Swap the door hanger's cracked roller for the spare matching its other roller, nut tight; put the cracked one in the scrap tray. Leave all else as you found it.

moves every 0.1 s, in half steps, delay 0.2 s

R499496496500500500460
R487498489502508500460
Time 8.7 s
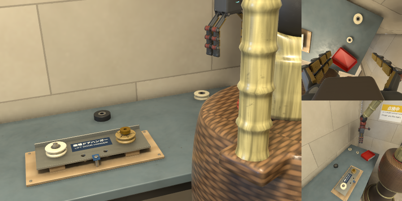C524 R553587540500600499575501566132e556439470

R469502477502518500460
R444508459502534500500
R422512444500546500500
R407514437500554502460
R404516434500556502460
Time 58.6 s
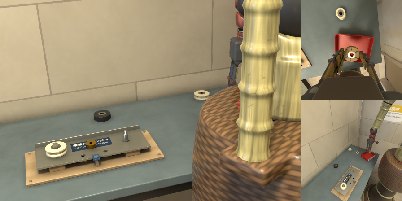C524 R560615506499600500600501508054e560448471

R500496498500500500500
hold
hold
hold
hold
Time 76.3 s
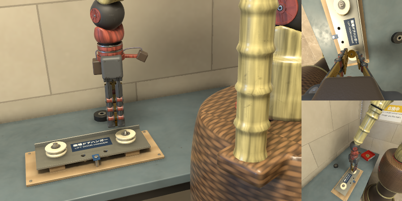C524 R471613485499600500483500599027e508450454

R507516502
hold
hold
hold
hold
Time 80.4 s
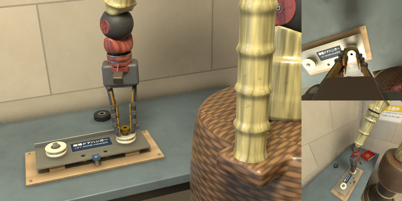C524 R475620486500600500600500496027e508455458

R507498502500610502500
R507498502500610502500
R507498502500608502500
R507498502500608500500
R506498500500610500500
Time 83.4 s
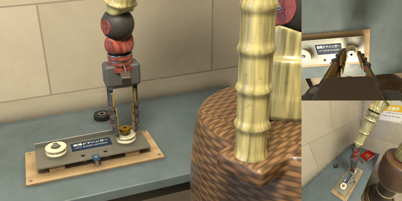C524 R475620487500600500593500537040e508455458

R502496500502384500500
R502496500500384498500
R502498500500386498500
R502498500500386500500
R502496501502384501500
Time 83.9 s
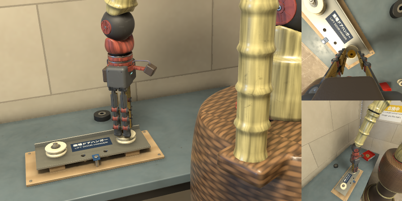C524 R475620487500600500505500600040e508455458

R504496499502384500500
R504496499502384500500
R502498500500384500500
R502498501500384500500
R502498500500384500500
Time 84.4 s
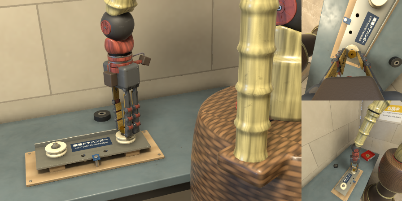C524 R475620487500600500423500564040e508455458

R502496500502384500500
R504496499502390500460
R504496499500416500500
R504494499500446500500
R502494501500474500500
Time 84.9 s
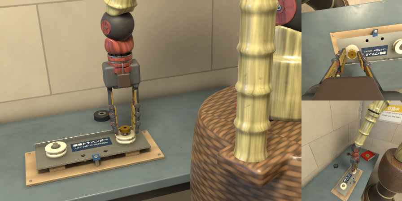C524 R475620487500600500405500468040e508455458

R502496500500490500500
hold
hold
hold
hold
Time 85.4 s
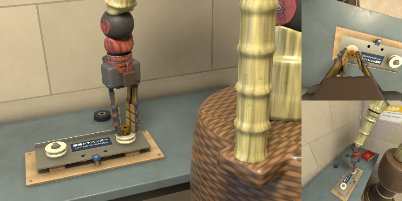C524 R475620487500600500417500445028e508455458

R506498500500526500500
R506498500500556500500
R506498500500586500500
R506498500500604500500
R506498500500614500500
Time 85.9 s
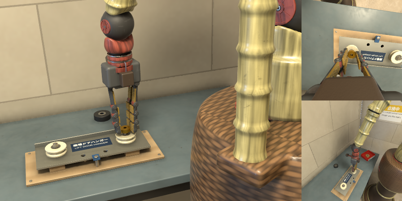C524 R475620487499600500406500467027e508455458

R506496500498618500500
R506496500498620500500
R506496500498620500500
R508496500500618500500
R508496500500618500500
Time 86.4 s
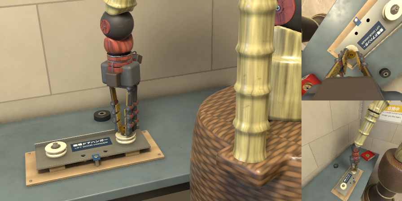C524 R474620487500600500422500563027e508455458

R506496499500618500500
R506496499500618500500
R506496499498618500500
R506496499498618500500
R506496499498620500500
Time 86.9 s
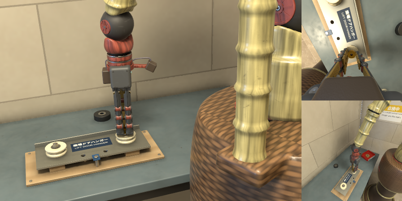C524 R475620487500600500504500600027e508455458

R506496499498620500500
R506496499498618500500
R506496499498618500500
R506496499499618502500
R504496499499618502500
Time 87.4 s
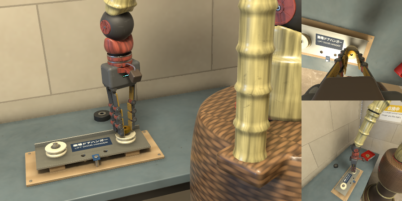C524 R475620487500600500588500547027e508455458

R504496499499618502500
R504496499499620502500
R504496501500620502500
R504496501500618502500
R504496501500618502500
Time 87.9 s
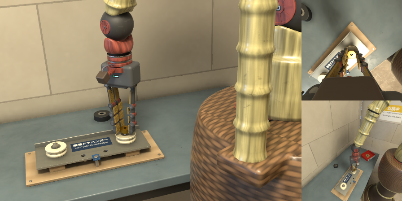C524 R475620487500600500585500448027e508455458

R504496501500618502500
R504496501500618500500
R506496500500614500513
R506496500500588500500
R506496500500556500500
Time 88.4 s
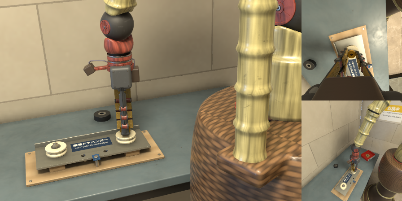C524 R475620487500600500498500400027e508455458

R506498500500528500500
hold
hold
hold
hold
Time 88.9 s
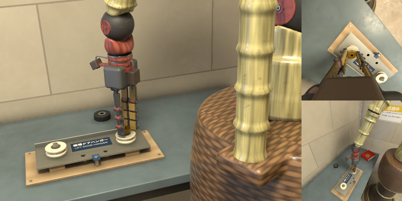C524 R475620487500600500454500411034e508455458

hold
hold
hold
R504496501500476500500
R502496501500446500500
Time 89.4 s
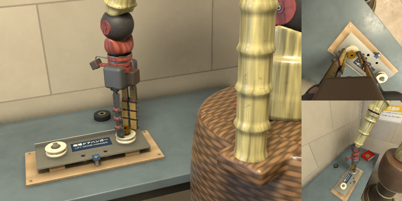C524 R475620487500600500454500411040e508455458

R502496500500416500500
R502496500500396500500
R502496500500386500500
R502496500500384500500
R504498499502384500500
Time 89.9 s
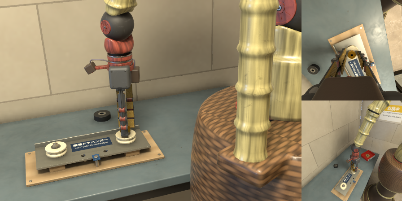C524 R475620487500600500517500401040e508455458

R504498499502384500500
R504498499500384500500
R502496501500384500500
R502496501500384500500
R502496500500384500500
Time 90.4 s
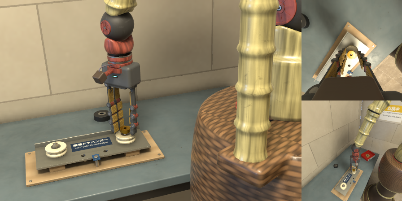C524 R475620487500600500589500455040e508455458

R504498499500384500500
R504498499502384500500
R502496500502384500500
R502496500501382498500
R502496500500384498500
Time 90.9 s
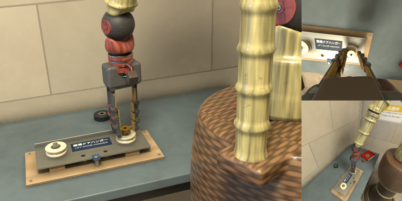C524 R475620487500600500585500553040e508455458

R502498501500384500500
R502498501500384500500
R504498499502384500500
R504496499502384500500
R502496500500384500500
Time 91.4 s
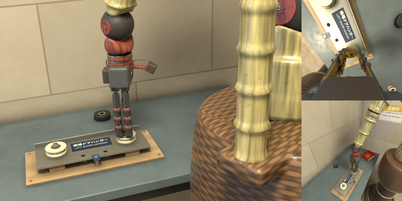C524 R475620487500600500497500600040e508455458

R502496500500384500500
R502498500500384500500
R504498499502382500500
R504496499502382500500
R502496500500384500500
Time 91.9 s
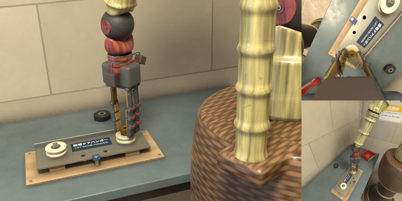C524 R475620487500600500412500548040e508455458

R502496501500390500460
R502496501500414500500
R502496500500444500500
R502496500500474500500
R504496499
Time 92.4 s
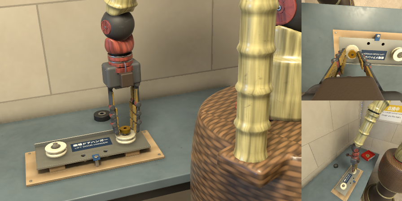C524 R475620487500600500413500451040e508455458

hold
hold
hold
hold
R506496500500526500500
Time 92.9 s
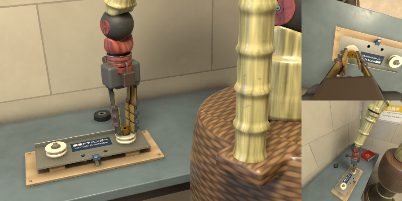C524 R475620487500600500416500445027e508455458

R506496500500554500500
R506496500500584500500
R506496500500606500500
R506496500500616500500
R506496500500618500500
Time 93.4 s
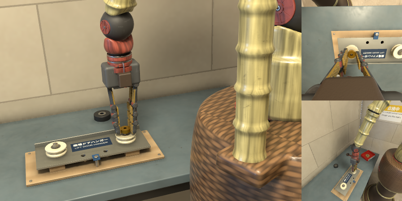C524 R474620487500600500401500485027e508455458

R506496500498618500500
R508496500499620502500
R508496500500620502500
R508496500500620500500
R508496500500618500500
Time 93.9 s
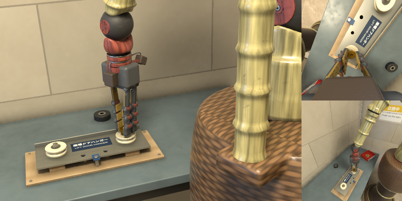C524 R474620487499600500429500570027e508455458

R508494498500618500500
R508494498498618500500
R506494499498620500500
R506494499498620500500
R506494499498620500500
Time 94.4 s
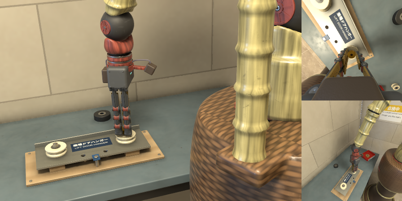C524 R475620487500600500524500597027e508455458

R506494499498618500500
R506494499498618500500
R506494499499618502500
R506494499499620502500
R504494499499620502500
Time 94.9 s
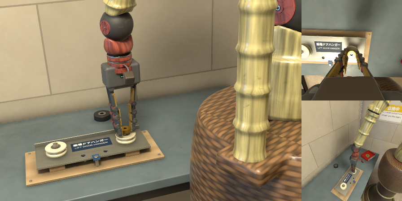C524 R475620487500600501596499528027e508455458

R504494499499620502500
R504494499500618502500
R504494499500618502500
R504494501500618502500
R504494501500620502500
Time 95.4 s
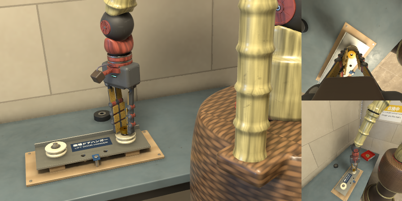C524 R475620487500600500573500431027e508455458

R504494501500620500500
R504494501500614500513
R504494501500588500500
R504496501500558500500
R504496501500528500500
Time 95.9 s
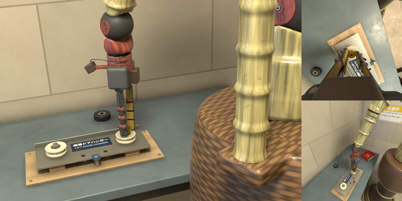C524 R475620487500600500478500402027e508455458

hold
hold
hold
hold
hold
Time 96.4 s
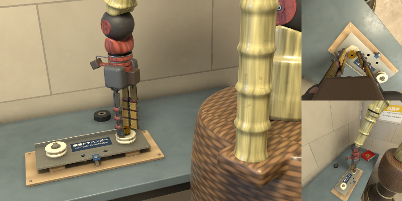C524 R475620487500600500454500411040e508455458

hold
hold
R504496501500476500500
R504496499500448500500
R502496500500416500500
